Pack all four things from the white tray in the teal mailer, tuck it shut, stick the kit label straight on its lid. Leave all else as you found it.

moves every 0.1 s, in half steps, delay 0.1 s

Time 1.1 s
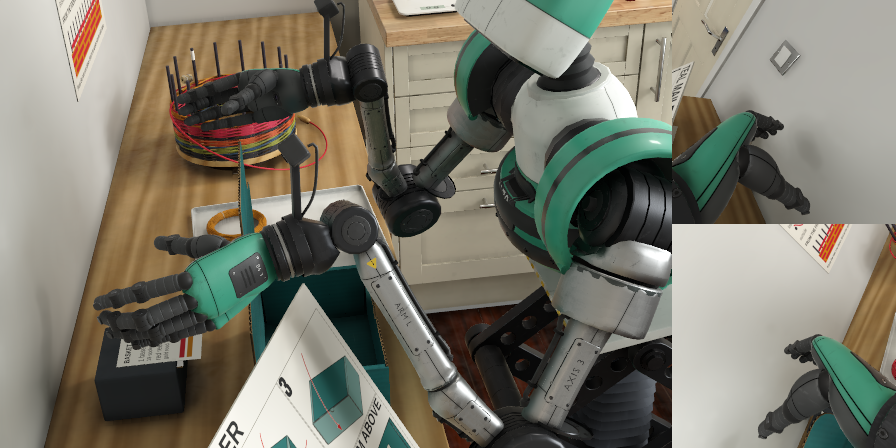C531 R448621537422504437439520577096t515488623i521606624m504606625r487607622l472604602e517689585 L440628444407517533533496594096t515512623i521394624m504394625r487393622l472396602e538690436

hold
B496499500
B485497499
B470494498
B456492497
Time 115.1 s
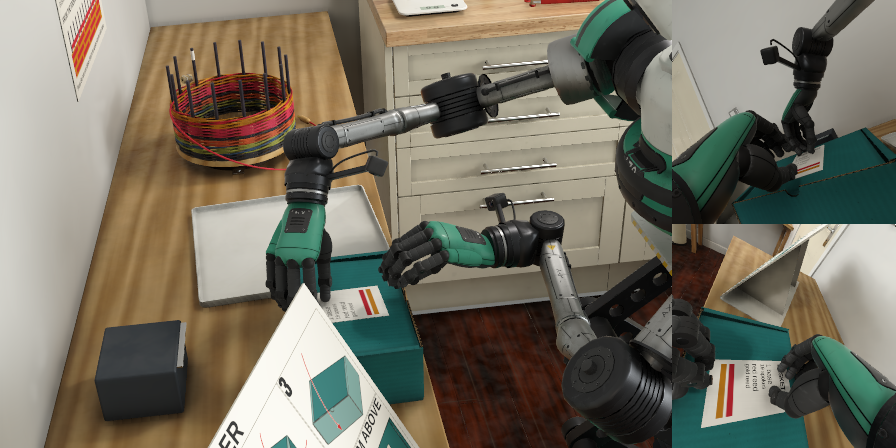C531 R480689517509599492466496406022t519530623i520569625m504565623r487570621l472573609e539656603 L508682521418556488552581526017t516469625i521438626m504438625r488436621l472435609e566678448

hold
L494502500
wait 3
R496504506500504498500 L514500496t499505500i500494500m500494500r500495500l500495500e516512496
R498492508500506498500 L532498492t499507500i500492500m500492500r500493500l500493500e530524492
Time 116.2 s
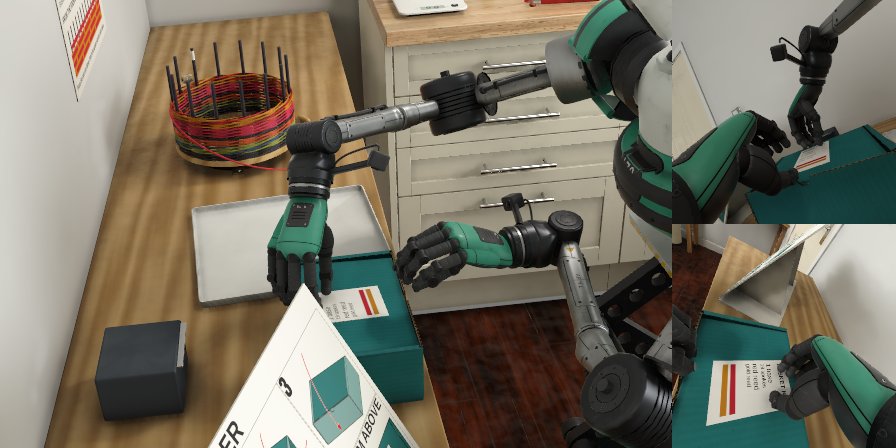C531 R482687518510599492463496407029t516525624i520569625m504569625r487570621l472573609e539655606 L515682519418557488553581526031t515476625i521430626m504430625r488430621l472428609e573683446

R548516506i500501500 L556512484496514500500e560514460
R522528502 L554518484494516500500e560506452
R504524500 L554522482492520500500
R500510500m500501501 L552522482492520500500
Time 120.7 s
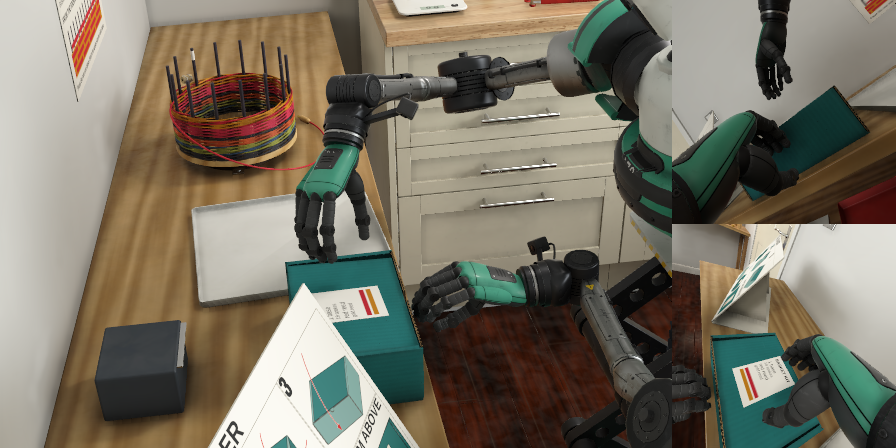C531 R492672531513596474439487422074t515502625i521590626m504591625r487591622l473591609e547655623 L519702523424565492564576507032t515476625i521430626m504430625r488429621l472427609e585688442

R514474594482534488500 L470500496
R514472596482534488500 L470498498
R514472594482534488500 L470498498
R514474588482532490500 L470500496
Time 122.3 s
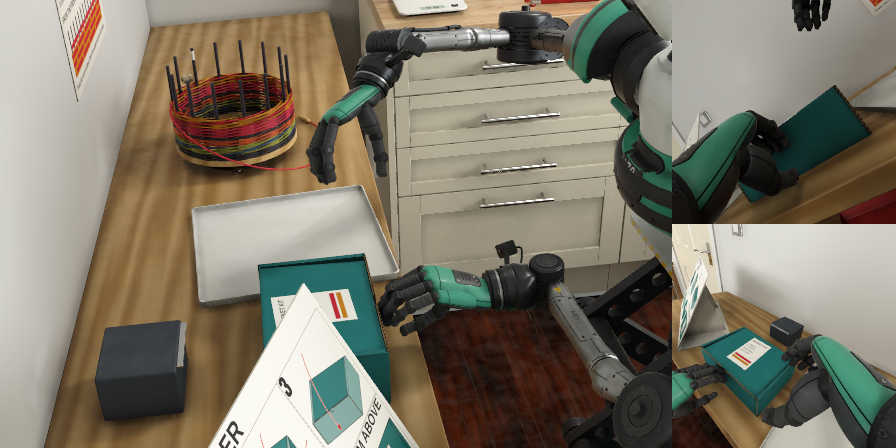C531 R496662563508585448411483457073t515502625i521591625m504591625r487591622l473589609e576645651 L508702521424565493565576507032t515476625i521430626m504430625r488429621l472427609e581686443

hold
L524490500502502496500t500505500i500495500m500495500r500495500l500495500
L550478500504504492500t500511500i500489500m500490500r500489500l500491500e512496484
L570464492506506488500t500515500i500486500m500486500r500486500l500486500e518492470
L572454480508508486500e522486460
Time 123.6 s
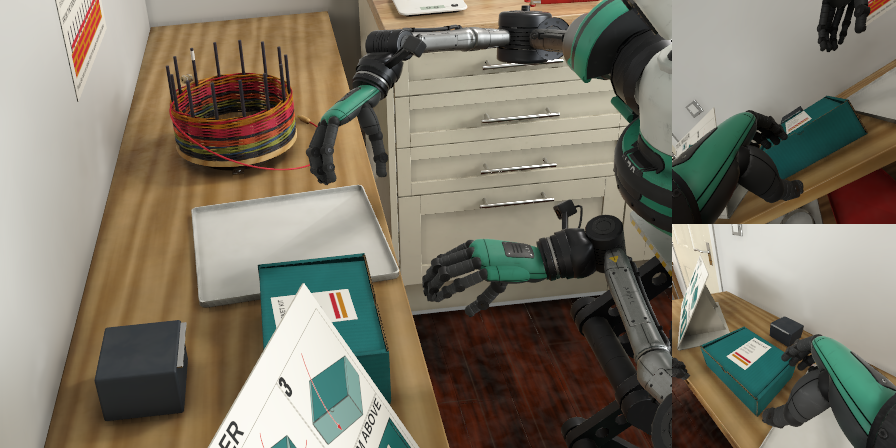C531 R496662563508585448411483457073t515502625i521591625m504591625r487591622l473589609e576645651 L527689516436577505577564507062t515492625i521415626m504415625r488415621l472412609e587680430

hold
hold
hold
hold
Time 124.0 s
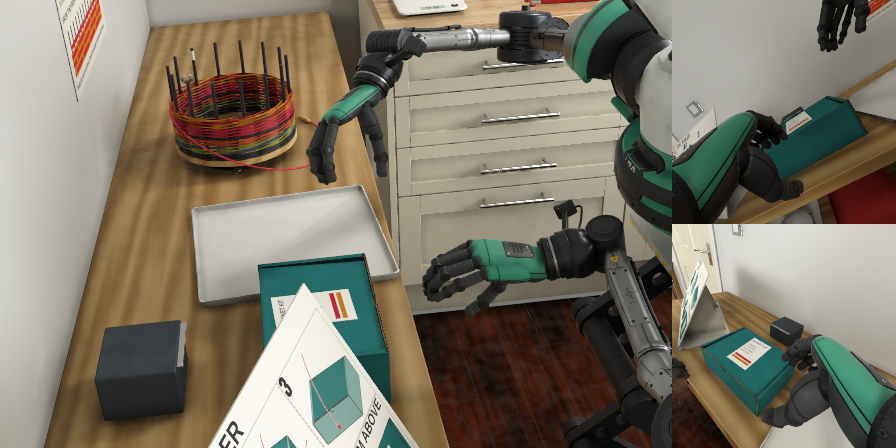C531 R496662563508585449411483457073t515502625i521591625m504591625r487591622l473589609e576645651 L527689516436576505577564507062t515492625i521415626m504415625r488415621l472412609e587681430

hold
hold
hold
hold
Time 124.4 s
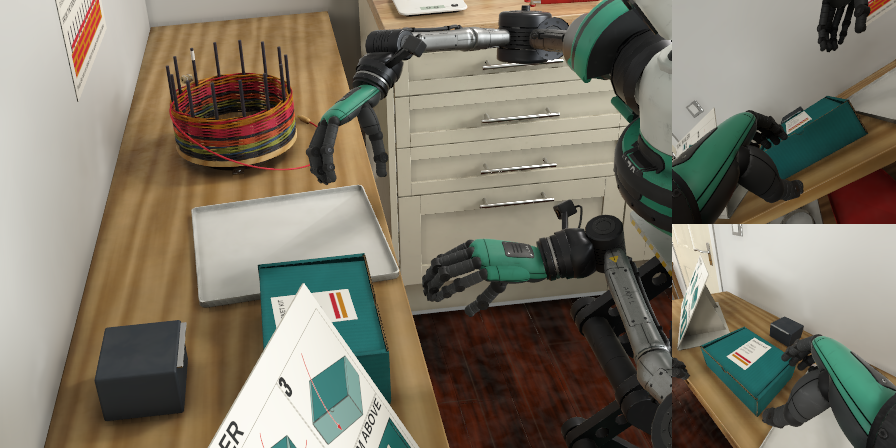C531 R496662563508585448411483457073t515502625i521591625m504591625r487591622l473589609e576645651 L527689516436576505577564507062t515492625i521415626m504415625r488415621l472412609e587681430

done
